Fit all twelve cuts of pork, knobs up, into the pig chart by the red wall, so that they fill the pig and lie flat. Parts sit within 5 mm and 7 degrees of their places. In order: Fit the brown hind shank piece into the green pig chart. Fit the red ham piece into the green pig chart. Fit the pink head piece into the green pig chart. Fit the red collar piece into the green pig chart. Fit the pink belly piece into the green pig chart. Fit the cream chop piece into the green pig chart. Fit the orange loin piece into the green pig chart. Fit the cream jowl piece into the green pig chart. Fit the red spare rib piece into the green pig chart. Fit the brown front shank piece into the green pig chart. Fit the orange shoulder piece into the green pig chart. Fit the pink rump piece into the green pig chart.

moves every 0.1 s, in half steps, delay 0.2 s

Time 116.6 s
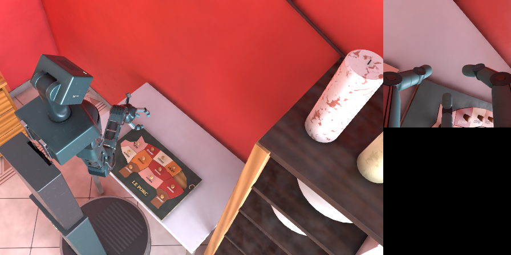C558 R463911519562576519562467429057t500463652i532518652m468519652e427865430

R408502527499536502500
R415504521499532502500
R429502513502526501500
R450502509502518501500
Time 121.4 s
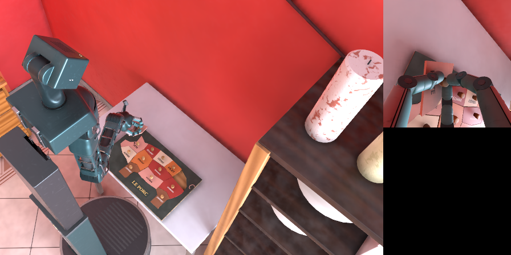C558 R464907501560577522566468432009t500485652i507504649m486508652e424848413

R566504433499462497500t500509496i499498499m509490494
R566504433501462498500t499510495i498497498m511489493
R566504433501464498500i497497498m511489492
R567506431498464499500i498497498m511489492
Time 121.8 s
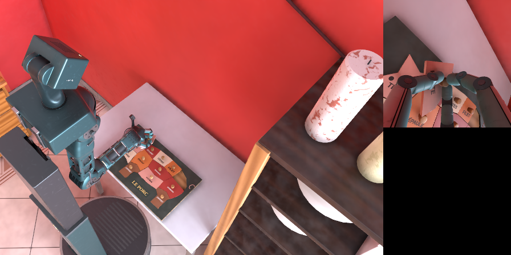C558 R477908486552577538582468453009t500485652i507504649m486508652e416847410

R568506430498464499500i498497499m511489492
R570506430498464499500i499498499m511489492
R570506430496464499500i499498500m511489493
R570506430496464499500i499498500m511489493
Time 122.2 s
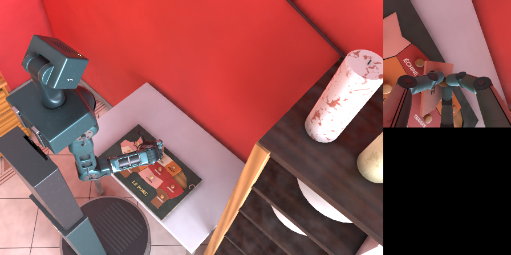C558 R490909472540576551592468476008t500485652i506504648m487508651e421848419

R570506430496462500500i499498499m511488492
R568506430496462500500i499498499m511488492
R564506434496466499500t499510495i500498499m511488492
R556508444498472499500i500498499m511488492
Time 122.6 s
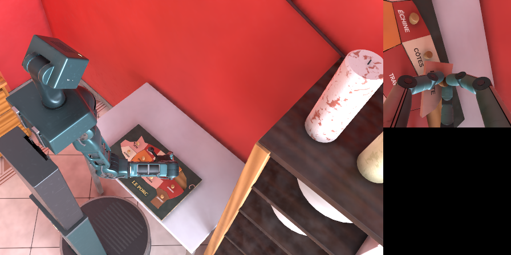C558 R502909459527576559595467499008t500485652i506504649m487508652e441847420

R542514458497478501500t499511495i500498500m511488492
R529522470498484499500t499511495i500498500m511488492
R515524482498490499500i500498500m511488492
R507524492498494499500t499510495i500498500m511488492
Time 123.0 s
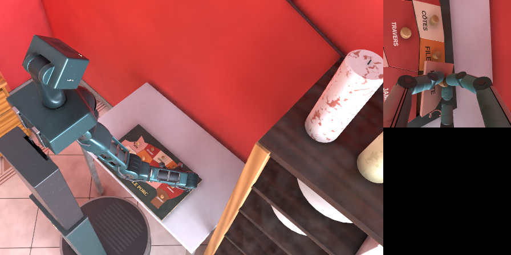C558 R514911446512576564592467521008t500485652i506504648m487508652e462840417

R503516497t499510495i500498500m510488492
Rt499510495i501498500m510488492
Rt499509495i501499500m510488493
Rt499510495i501499500m510488493
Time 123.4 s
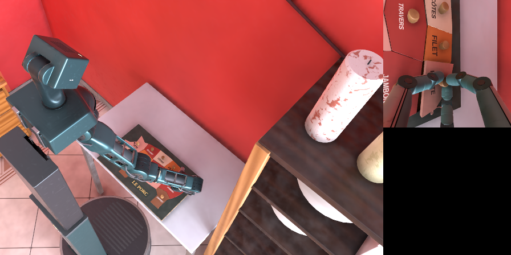C558 R517916443508576564590467528008t500485652i506504649m487508651e470836416

Rt499511494i500498500m511487492
R498504499506500500500t499511494i500498500m511487492
R499508497515498499500t499511495i501498500m511487492
R501510496515498499500t499510495i501498500m510487492
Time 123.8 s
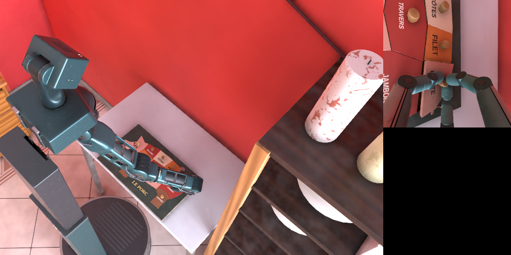C558 R517916443508577564590467528009t500485652i507504649m487508651e470836416

R501512496t499510495i501498500m510487492
R501514498t499511495i501498500m511487492
R500514500t499511495i501498500m511487492
R499508502t499510495i501498500m511487492
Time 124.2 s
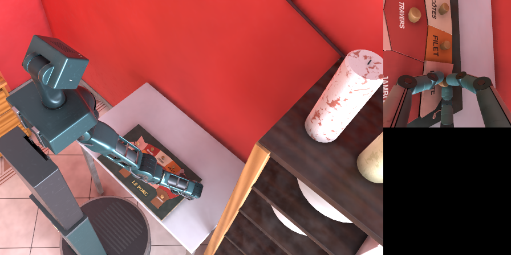C558 R517918442508571570590465526009t500485652i507504649m487508651e476831413

Rt499510495i501498500m510487492
Rt499510495i501498500m510488492
Rt499510495i501498500m510488492
Rt499509496i501498501m510491494
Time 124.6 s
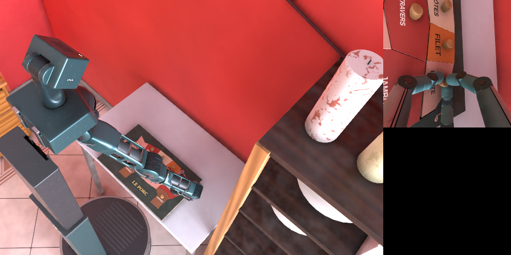C558 R517920442508571570590465526009t500485652i507504649m487508651e481827413

Rt500504498i500499500m504495498
R500500500t500499500m499500500
R500498500t500499500i501501500
R500496500t500498500i502501500m499501500
R500492500t500498500i503502500m499501500
R500486500t500496500i505503501m496502500
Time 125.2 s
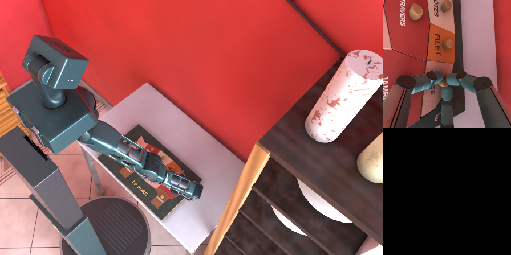C558 R517920442508571570590465526012t500483652i507504649m485509652e481828413

R500478500500502500500t500490500i513507502m491505500
R501472503500504500500t500485500i518510503m486508500
R500466506500506500500t500484500i519511502m486508500
R500460511500510500500
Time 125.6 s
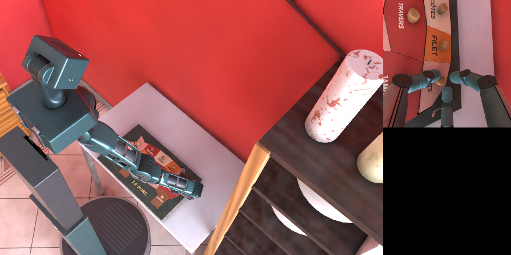C558 R517917442508571570590465526022t500479652i512507650m481511652e474833414

R499456513500516500500i508504501
R499452513502520501500m498501501
R500462511503518499500
R502480507
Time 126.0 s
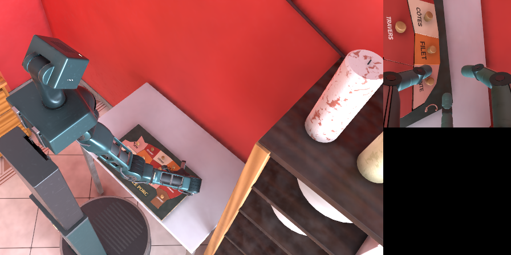C558 R517908444514572568592466517057t500463652i531518652m468519652e464839415

hold
R502498501500500500500
hold
hold
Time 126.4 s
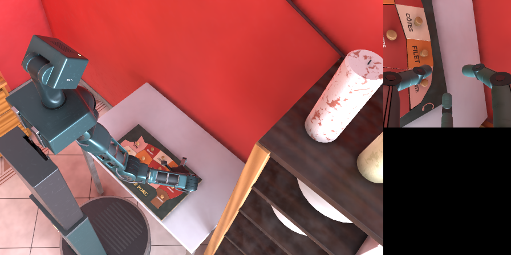C558 R517904446519571568593465511058t500463652i532518653m467519653e459841416

hold
hold
hold
hold
hold
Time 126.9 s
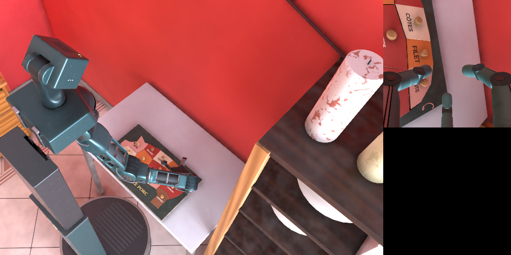C558 R517904445519571567593465511058t500463652i532518653m467519653e459841416

hold
hold
hold
hold
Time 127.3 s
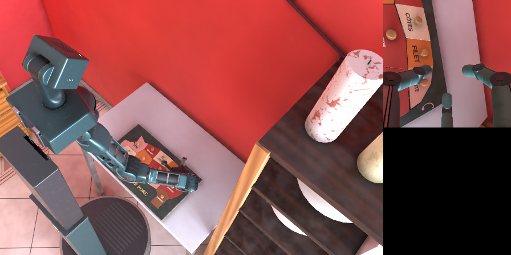C558 R517904445519571567593465511058t500463652i532518653m467519653e459841416

hold
hold
hold
hold
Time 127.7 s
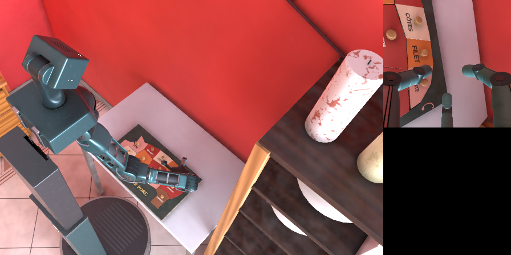C558 R517904445519571567593465511058t500463652i532518653m467519653e459841416

done
